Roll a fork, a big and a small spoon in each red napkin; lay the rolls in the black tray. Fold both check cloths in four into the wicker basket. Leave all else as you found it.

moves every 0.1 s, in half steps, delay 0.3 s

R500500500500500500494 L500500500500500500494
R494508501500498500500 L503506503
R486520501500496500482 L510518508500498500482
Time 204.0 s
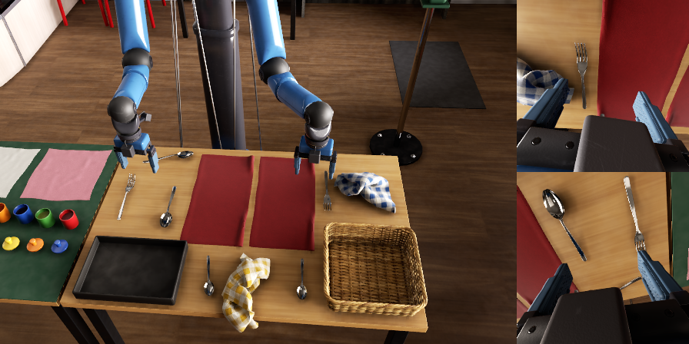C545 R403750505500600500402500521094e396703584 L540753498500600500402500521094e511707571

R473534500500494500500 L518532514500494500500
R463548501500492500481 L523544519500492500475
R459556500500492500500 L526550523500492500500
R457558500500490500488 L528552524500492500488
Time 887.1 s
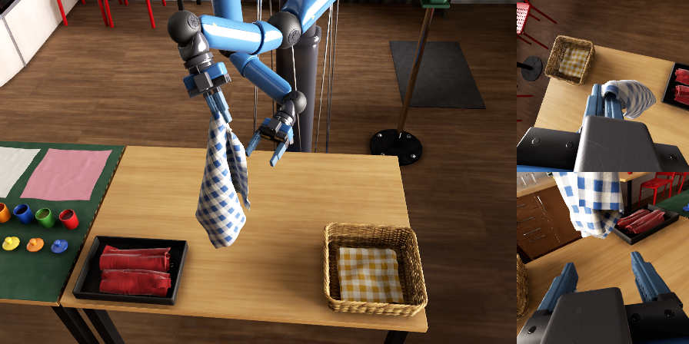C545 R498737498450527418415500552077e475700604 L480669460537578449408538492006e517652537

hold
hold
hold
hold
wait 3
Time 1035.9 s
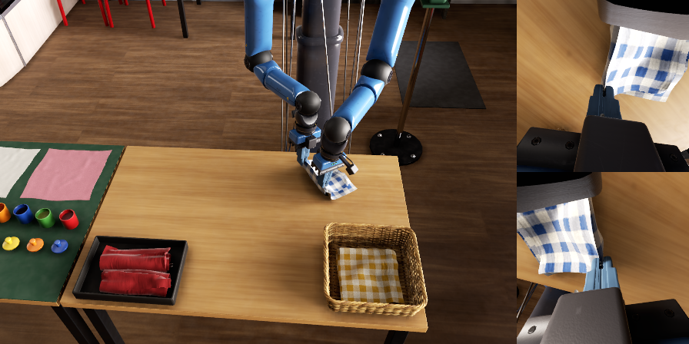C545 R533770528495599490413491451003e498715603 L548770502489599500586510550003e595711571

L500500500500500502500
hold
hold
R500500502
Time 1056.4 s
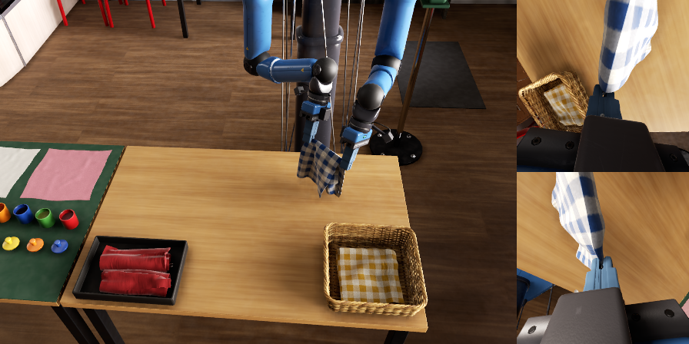C545 R537742523479590462441457432003e497716600 L564746498474590466559543568003e608716590

R500472473488482509500 L515472494489482507500
R500474473489484507500 L516474496489482507500
R503474470489484507500 L517474492487484507500
R505474468489484507500 L518476488489484507500
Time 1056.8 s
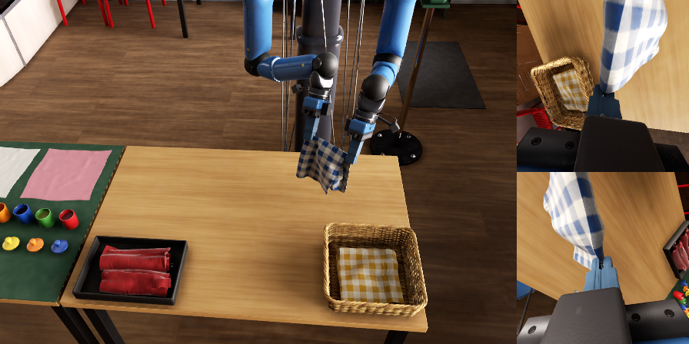C545 R536735517479584451454447429003e497716599 L568740497474585455546552571003e610716595

R508476463489484505500 L521476483491484504500
R511476460489486505500 L521476476489486505500
R514476455491486504500 L520476471489486505500
R515476453491488504500 L521476468491486504500
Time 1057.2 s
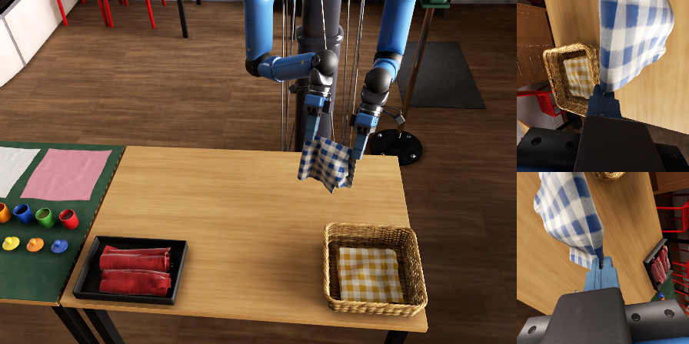C545 R537730512481580443465440428003e499716598 L571735495475580446535560572003e611716597

R517476451490488502500 L522476464490488502500
R518476448490488502500 L522476462490490502500
R518478448490490502500 L521478458492490502500
R518478446492490502500 L520480456492490502500
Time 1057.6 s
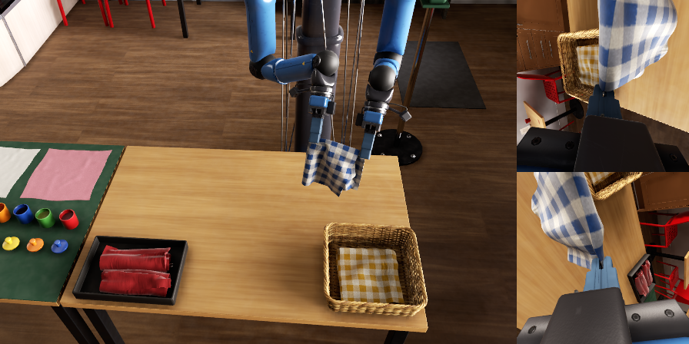C545 R540724500485574435475433430003e504716593 L576729488479574436524567570003e610716595

R519480444492490502500 L520480456492490502500
R519480444492492502500 L520480454492490502500
R518480446492492502500 L520482454494492501500
R518482446492492502500 L520482454494494499500
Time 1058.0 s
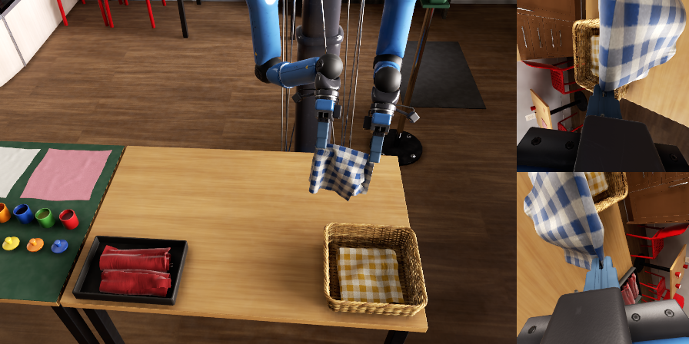C545 R543720490489570430481429432003e508716587 L580725479483570431519571568003e609716590

R518484446494494499500 L518482455492494500500
R516486449494494499500 L516484457494494501500
R513488452494494501500 L515488459494494501500
R511488452494494501500 L513488460494494501500
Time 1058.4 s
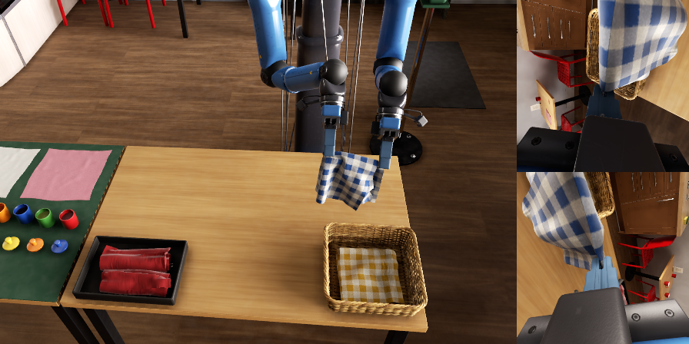C545 R547716477492566426486425435003e513714579 L584721469487567427514574565003e608715583

R511488452494496499500 L513488460494494499500
R511488452496496499500 L513490460
R511488452496496501500 L511490460496496501500
R510490454496496501500 L511490460496496501500
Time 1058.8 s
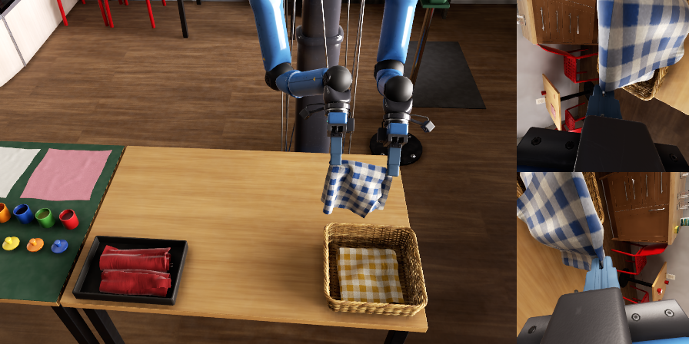C545 R550713466495563423489423437003e516712572 L587718459489563423511577562003e607714576

R510490454496496501500 L513490458496498501500
R509490453496498501500 L513490458496498501500
R510490454496498501500 L511490458496498501500
R510490454496498501500 L508490457496498501500
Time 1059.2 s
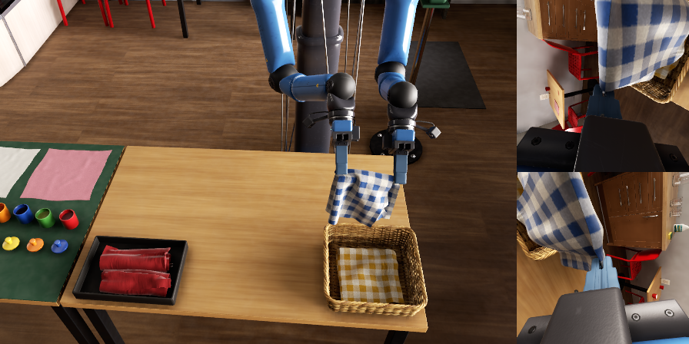C545 R552711453497561421491421440003e520709562 L590715449492561421509580560003e606711567

R507492453496498501500 L508490457496498499500
R507492453496498499500 L508492457
R508492455496498499500 L508492455498498500500
R508492455 L508492455496498501500
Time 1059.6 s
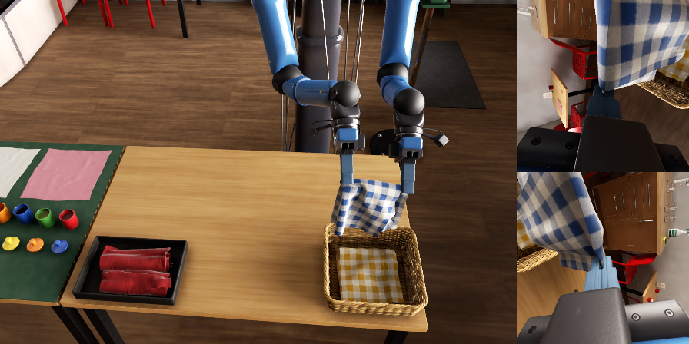C545 R554709444498559419493419441003e522706557 L592714440492559419507581558003e606709561

R507492453498498500500 L508494455
R507494453496498501500 L508494455496498501500
R506496455 L505494453
R506496455496498501500 L506496455498498500500
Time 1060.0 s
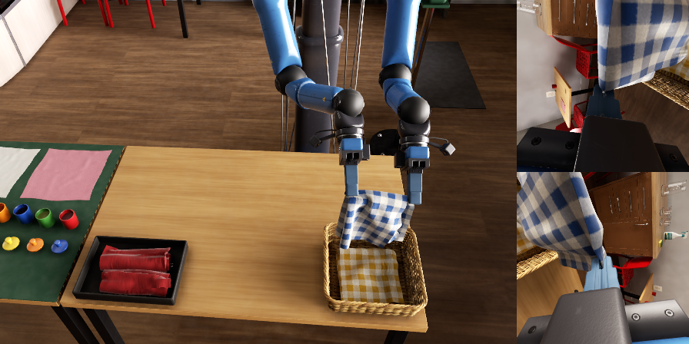C545 R556708433499557418493418443003e524702549 L593712430493557418507582557003e606705553

R505496460 L505496460496498501500
R504496466 L502496465
R502496475498498500500 L502496473
R502498483 L502498483
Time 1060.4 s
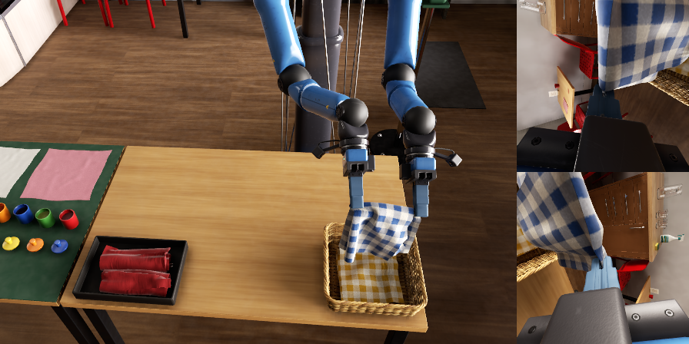C545 R557707422500555417494417445003e526696542 L595711419494556417506583555003e606700545

R501500494498500499500 L500500492498500500500
R500498500
hold
hold
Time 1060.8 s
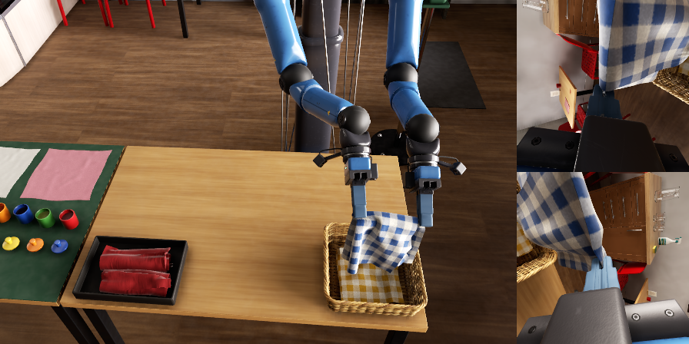C545 R557706416500554416495416446003e527692537 L595711413494555416505584554003e605696540

hold
hold
hold
L500498502
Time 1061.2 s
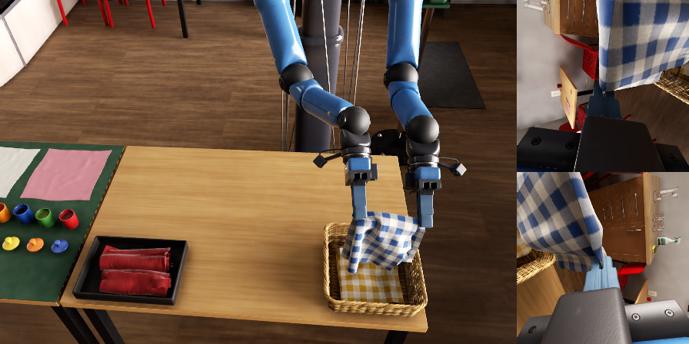C545 R557706416500554416494416446003e527693537 L595711412494554416505584554003e605696540

hold
hold
hold
hold
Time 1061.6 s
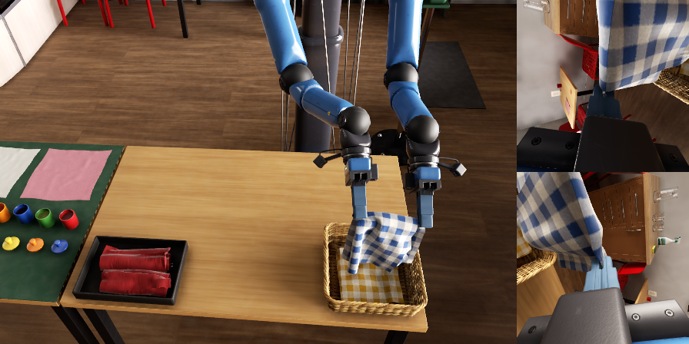C545 R557706416500554416494416446003e527693537 L595711412494554416505584554003e605696540

hold
hold
hold
hold
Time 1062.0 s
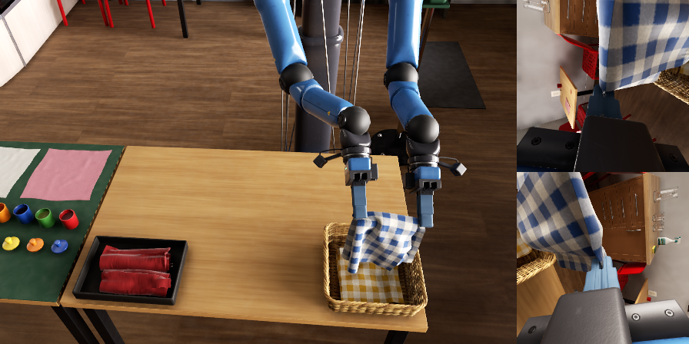C545 R557706416500554416494416446003e527693537 L595711412494554416505584554003e605696540

R500500502502500501500 L500500502502500500500
R501502504506500501500 L499502504506500499500
R501502506508500500500 L499502506510500500500
R500504508510500500500 L500502508510500500500
R500504508512500499500 L502502508510500500500
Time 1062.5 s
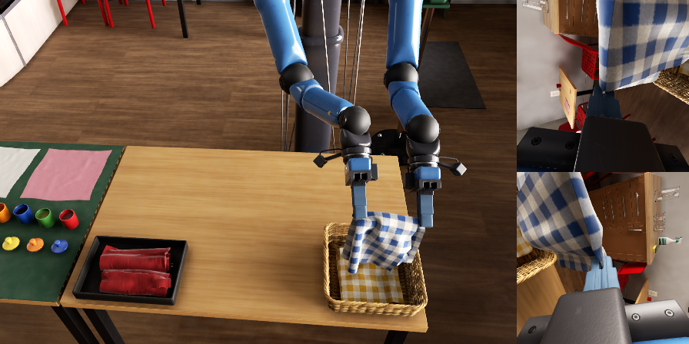C545 R558707416500555417495417445003e527692537 L595711413494555417505583555003e605696540

R500504508512500499500 L502504508512500499500
R500504508512500499500 L502504508512500499500
R502504508510500500500 L500504508512500499500
R502504508510500500500 L500504508512500499500
